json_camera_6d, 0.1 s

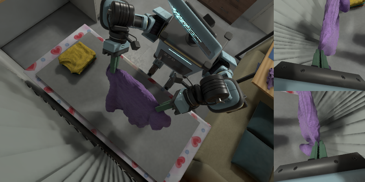R -95 -88 605, -22 81 55, -44 42 -79, 3. L 89 68 582, -73 36 59, 44 -40 80, 2. Base. Camera 1086, 16 -29 -95
{"right": {"position": [-0.095, -0.088, 0.605], "rotation": [0.870, 0.414, -0.266, -0.442, 0.421, -0.792], "gripper": 0.003}, "left": {"position": [0.089, 0.068, 0.582], "rotation": [-0.525, -0.841, -0.132, 0.445, -0.403, 0.800], "gripper": 0.002}, "base": [0.000, 0.000, 0.000]}

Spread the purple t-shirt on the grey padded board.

{"right": {"position": [-0.092, -0.097, 0.605], "rotation": [0.871, 0.413, -0.265, -0.439, 0.415, -0.797], "gripper": 0.005}, "left": {"position": [0.093, 0.059, 0.581], "rotation": [-0.526, -0.841, -0.125, 0.440, -0.395, 0.807], "gripper": 0.000}, "base": [-0.043, -0.007, -0.042]}
